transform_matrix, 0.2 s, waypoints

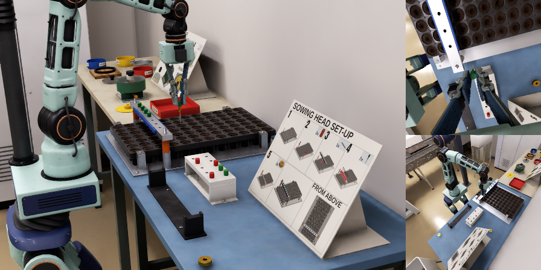R 412 118 1112, 0 -1 -100, 100 1 0, 13. Base. Camera -147 -1669 1656, 31 89 -34, 94 -35 -4
matrix: -0.011 1.000 0.004 0.412 1.000 0.011 -0.009 0.118 -0.009 0.004 -1.000 1.112; gripper: 0.013
base: 0.000 0.000 0.000

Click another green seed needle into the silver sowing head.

matrix: -0.009 1.000 0.008 0.396 1.000 0.009 -0.001 0.167 -0.001 0.008 -1.000 1.122; gripper: 0.000
base: 0.000 0.001 0.000
